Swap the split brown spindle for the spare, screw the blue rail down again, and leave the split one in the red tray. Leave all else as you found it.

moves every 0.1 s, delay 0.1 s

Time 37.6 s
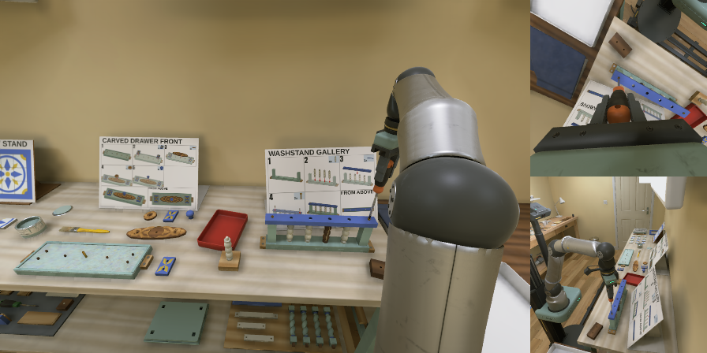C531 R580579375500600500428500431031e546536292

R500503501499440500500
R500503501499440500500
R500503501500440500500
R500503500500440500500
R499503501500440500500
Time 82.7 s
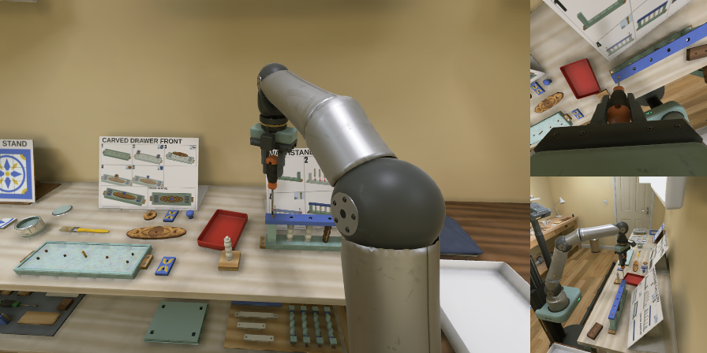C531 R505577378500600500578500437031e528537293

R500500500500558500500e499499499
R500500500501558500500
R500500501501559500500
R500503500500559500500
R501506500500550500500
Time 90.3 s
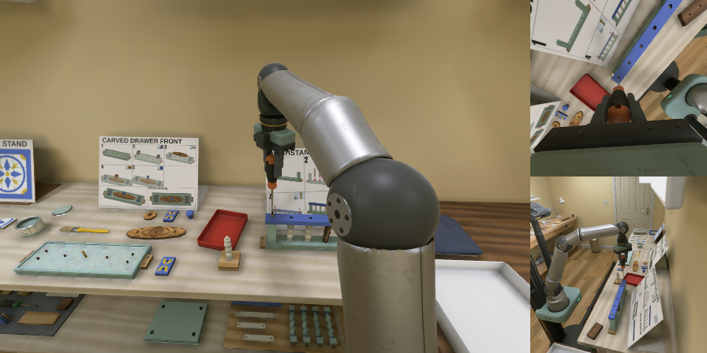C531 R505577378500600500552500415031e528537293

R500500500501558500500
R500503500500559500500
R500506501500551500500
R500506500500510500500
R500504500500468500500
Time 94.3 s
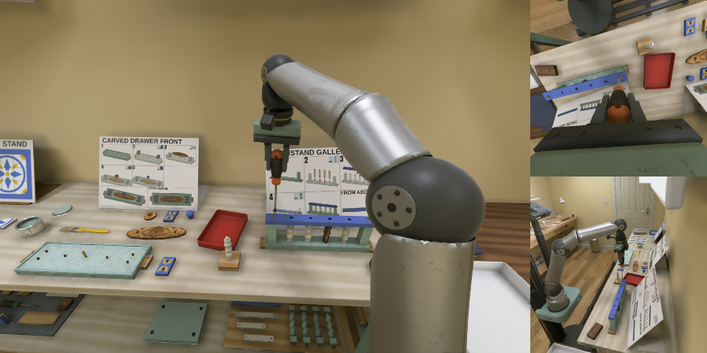C531 R508572375500600500405500530032e540537293

R530499478500552500500
R532502477500552500500
R532503477500552500500
R532505479499552500500
R533508481499551500500
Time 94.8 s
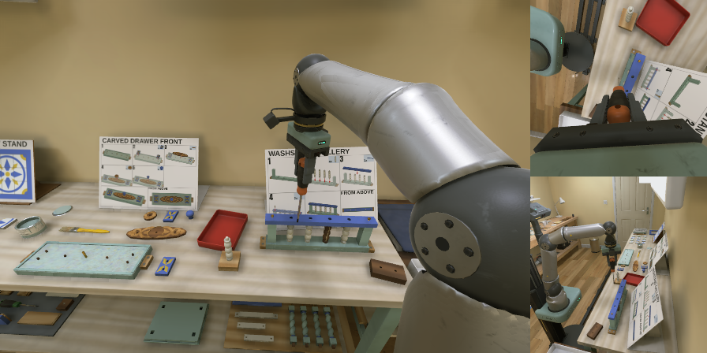C531 R525573363500600501474499596032e540530275

R533512484500551500500
R532514486500552500500
R532517489499552500500
R532520491500552500500
R531521492500551499500
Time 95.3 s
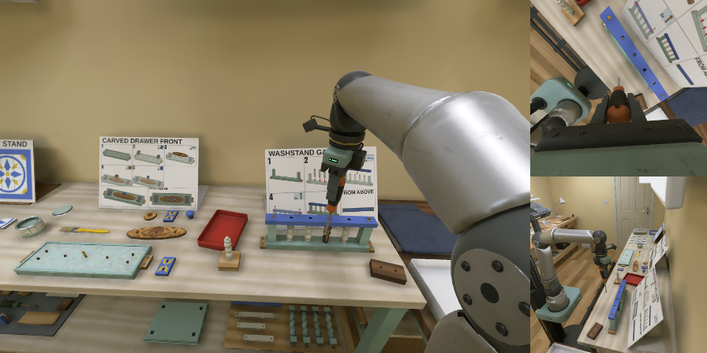C531 R543580355500600500567500574032e539528265

R530522492500551500500
R529523490504552500500
R528523486508552500500
R523523485509552498500
R517524488508552496500
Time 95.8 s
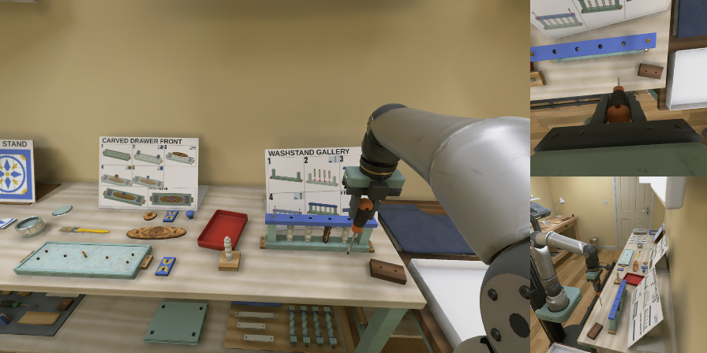C531 R559593349501600506599500484032e538527258

R508524492507552495500
R502522496506551494500
R497520503505549493500
R493518508504546492500
R491518511503541492500
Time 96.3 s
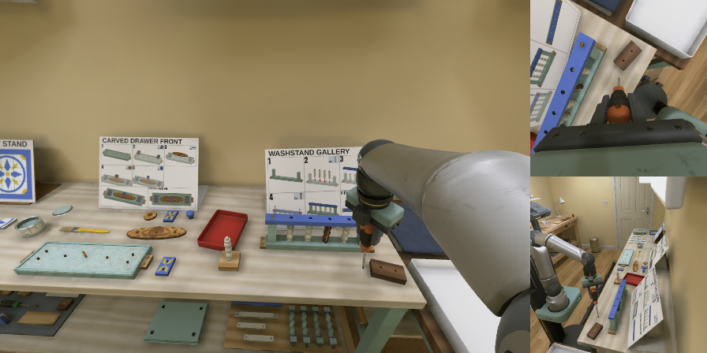C531 R563605346521597509541499409032e535527254

R490519512501535492500
R484516509501523495500
R476512505501509499500
R471514502501501503500
R470520503500500506500
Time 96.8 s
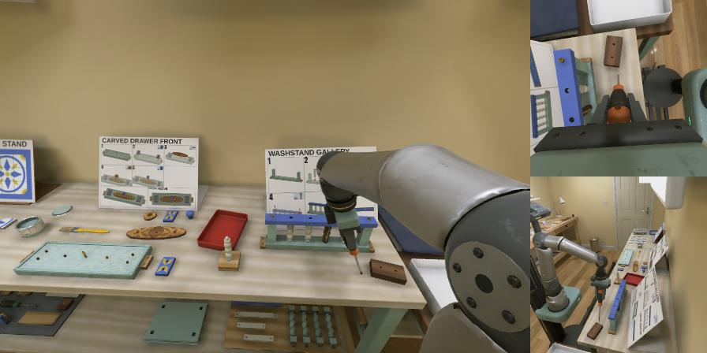C531 R555614351533594497490500400032e539528267

R471525503501500509500
R472528502501500511500e507503510
R475530502501500513500
R479532502501500513500
R482532502501500512500
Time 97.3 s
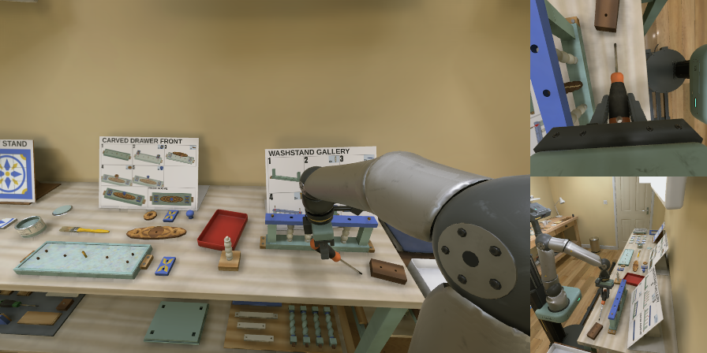C531 R540628352518598498490500400032e542530273

R487531501501500511500
R491527501501500509500
R494523501501500506500
R496518501
R498513500501500502523
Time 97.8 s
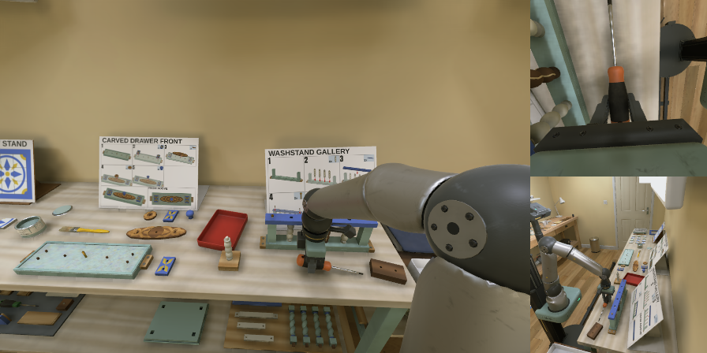C531 R533643353501600500490500400032e546532281

R499507500
hold
hold
hold
hold
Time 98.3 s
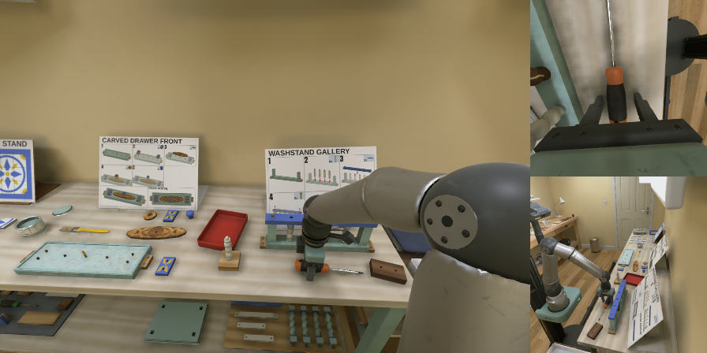C531 R532647353500600500490500400055e547533282

R500489500500500500505
R500477500
R500465500500499500500
R501456500499498500500
R501451500499497500500
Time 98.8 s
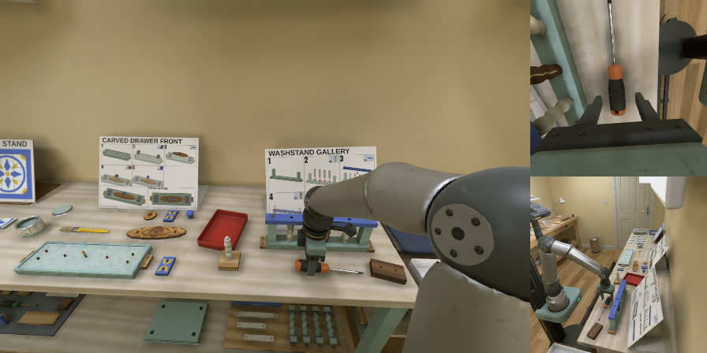C531 R533638353500600501491501400060e544531277

R501451503
R504455512500498500500
R509461523
R515474534
R518487541
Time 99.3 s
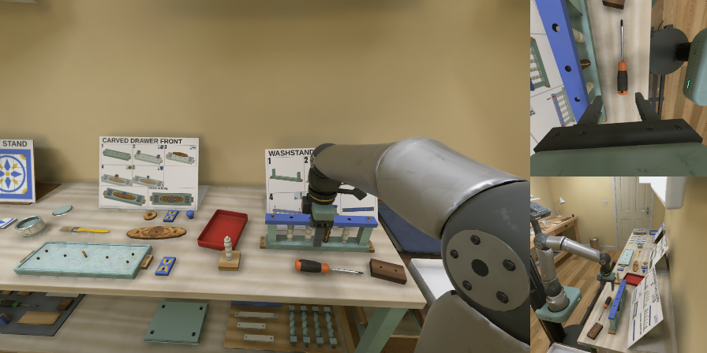C531 R535612358500600500495500400060e542529271

R517499541e522513538
R514507534
R509517520
R502525507
R500523501
